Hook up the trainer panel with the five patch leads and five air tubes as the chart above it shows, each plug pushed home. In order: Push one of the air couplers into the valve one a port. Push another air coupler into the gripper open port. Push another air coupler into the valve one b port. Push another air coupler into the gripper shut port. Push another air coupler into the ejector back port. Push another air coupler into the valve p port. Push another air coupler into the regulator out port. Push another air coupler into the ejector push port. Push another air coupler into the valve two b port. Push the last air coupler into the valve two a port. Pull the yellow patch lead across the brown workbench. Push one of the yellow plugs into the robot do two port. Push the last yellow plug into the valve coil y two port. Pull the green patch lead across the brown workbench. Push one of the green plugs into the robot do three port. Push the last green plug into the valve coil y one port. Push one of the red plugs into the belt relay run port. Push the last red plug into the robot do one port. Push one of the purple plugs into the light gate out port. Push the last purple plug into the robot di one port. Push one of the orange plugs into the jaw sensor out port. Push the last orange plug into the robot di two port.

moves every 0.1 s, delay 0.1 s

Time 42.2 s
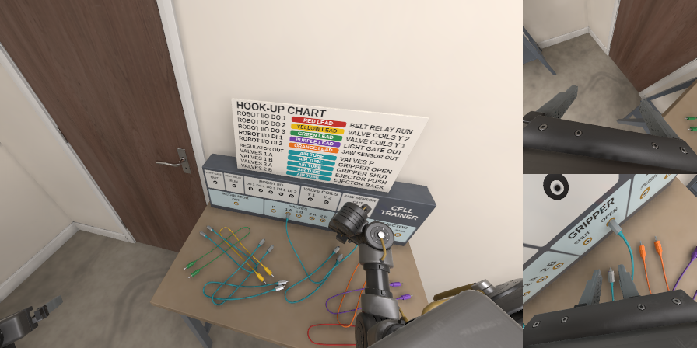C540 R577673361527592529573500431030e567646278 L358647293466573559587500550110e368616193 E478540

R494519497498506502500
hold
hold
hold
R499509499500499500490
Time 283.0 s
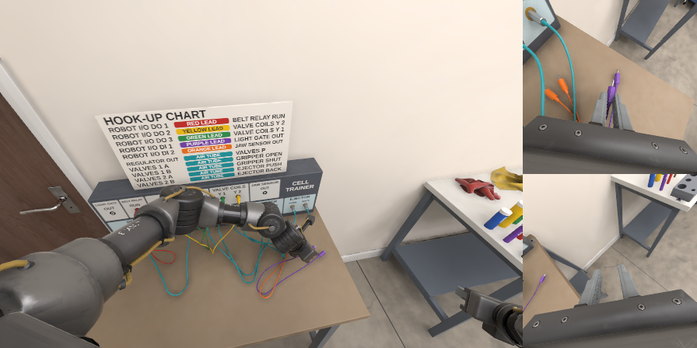C540 R627639301529573562591500458030e655579214 L542675350548582530552501414012e448598335 E516540

L444496460500497500500e448505496
L444497460500496500500e450506492
L444498459500496500500e451506489
L444498460499495500500
L443498459499495500500
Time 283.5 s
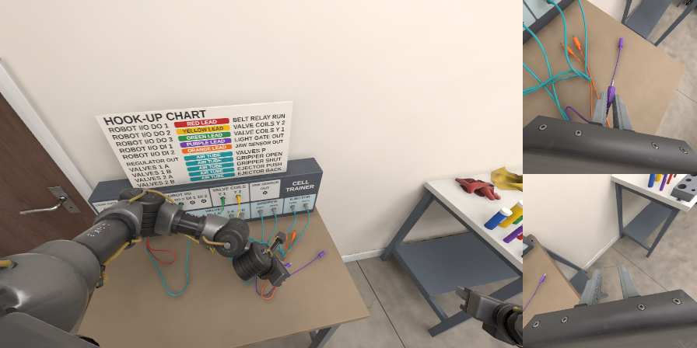C540 R627639301529573562591500458030e655579214 L517672331547582532556500417012e424600333 E516540

L443497460500494500500
L445497461500493500500
L452498466500493500500
L459498471500494500500
L464498476500495500500e448528433
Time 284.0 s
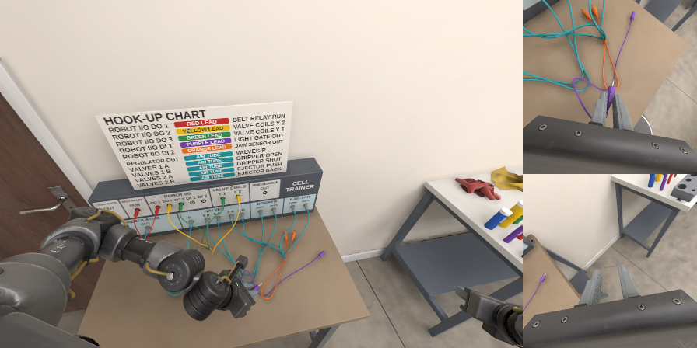C540 R627639301529573562591500458030e655579214 L492670313544582536564499423012e398605319 E516540

L462497481500494500500e451527423
L457498486501493500500e455521419
L451498490501492500500
L442498494502490501500
L435498497502489501500
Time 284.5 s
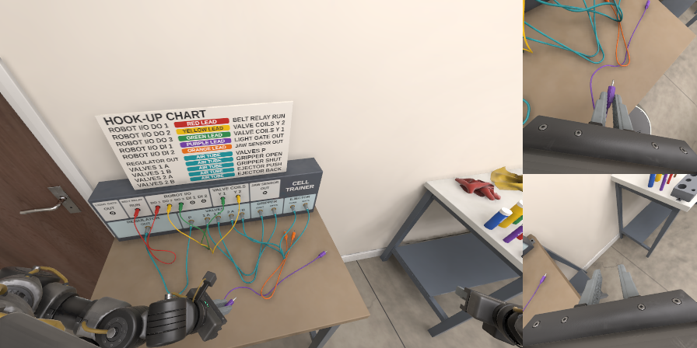C540 R627639301529573562591500458030e655579214 L473669303540583539571499430012e375614288 E516540

L430498499501488501500
L429498499501487500500
L430498498500486500500
L431498497500486500500
L431496498500486501500
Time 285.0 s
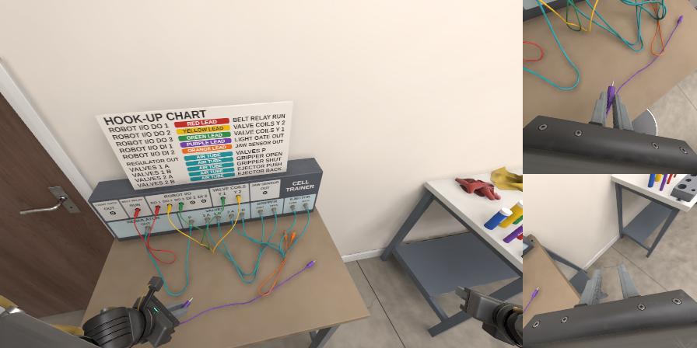C540 R627639301529573562591500458030e655579214 L441668302532582547583499445012e356594274 E516540

L432496499500485501500
L435493507500485501500
L438489516500484500500
L446483530500484500500
L454480541500484500500
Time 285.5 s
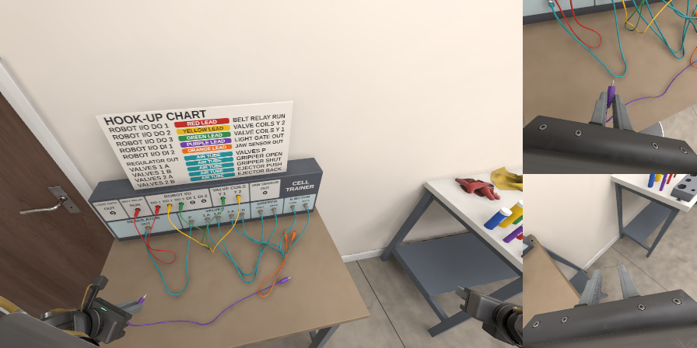C540 R627639301529573562591500458030e655579214 L410664304519583553594500467012e348567276 E516540

L461477548500485501500
L464475551500485500500
L465473551500485500500
L464473551500485500500e505463501
L464472550500485500500e504470498
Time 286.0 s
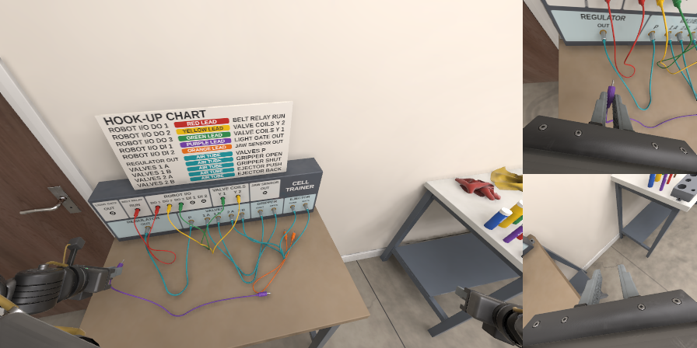C540 R627639301529573562591500458030e655579214 L390654326505582557600500491012e349544281 E516540

L465473551500486500500e504478500
L465475551500487500500e504487503
L467481549499489500500e502498504
L474496542499491500500
L482513533500494500500
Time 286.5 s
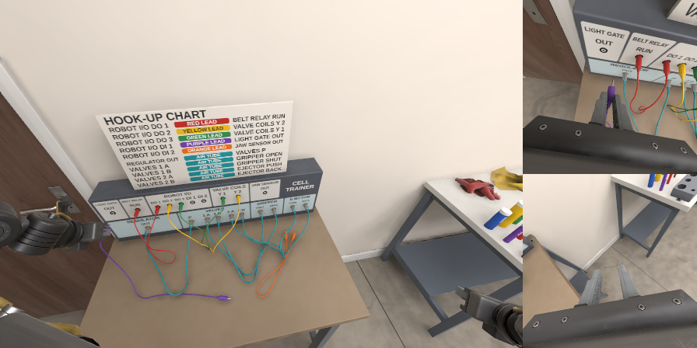C540 R627639301529573562591500458030e655579214 L374642350493582556599500513012e351534281 E516540

L491524522
L495524514
L499515506500500501500
hold
L501500500
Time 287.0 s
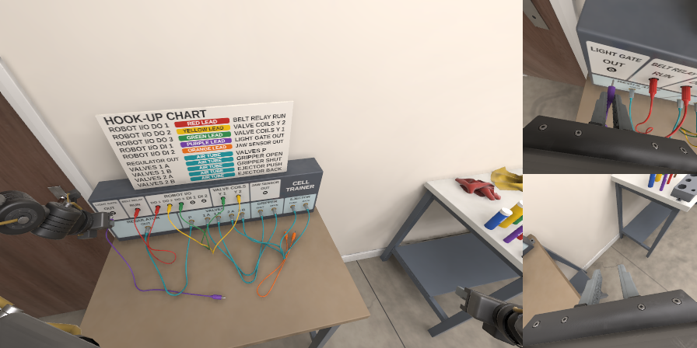C540 R627639300529573562591500458030e655579214 L369650360490582556598500518012e350548283 E516540

hold
hold
hold
L496500504499500499500
L492499508
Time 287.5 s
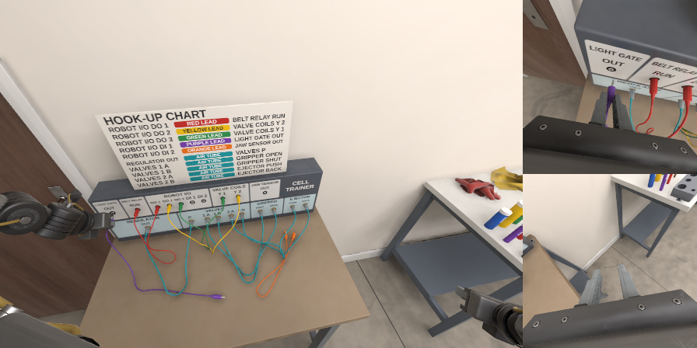C540 R627639301529573562591500458030e655579214 L369650360489582556598500518012e350549283 E516540

L492499511499500500500
L495500510499500500500
L497500510
L498499511
L498499508
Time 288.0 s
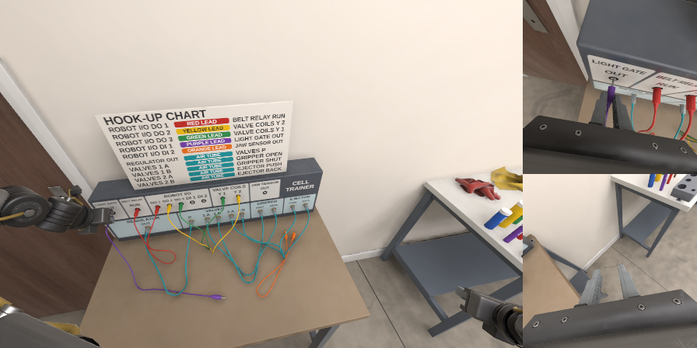C540 R627639301529573562591500458030e655579214 L366650364490584554598500518012e350552283 E516540

L498499508
R500501501 L499499509
hold
hold
hold
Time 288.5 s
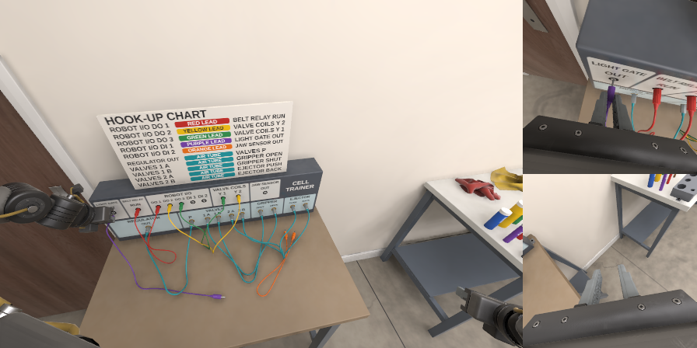C540 R627639301529573562591500458030e655579214 L366650366490584553598500518012e350554284 E516540

L500499503
L501499497
hold
R500500501 L501499499
L499499503
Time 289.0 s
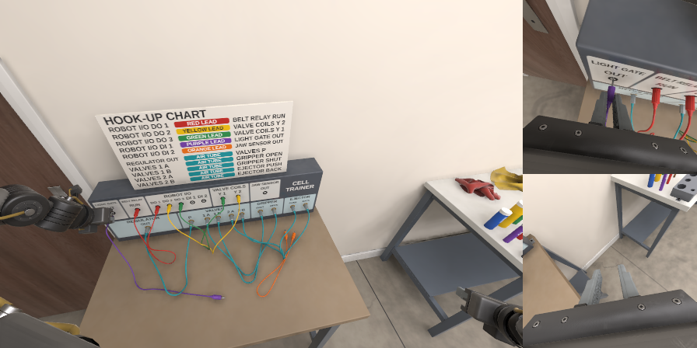C540 R627639300529573562591500458030e655579213 L367650364490583554598500518012e350551283 E516540

R500499500 L498499507
L497500508
hold
hold
L498500503
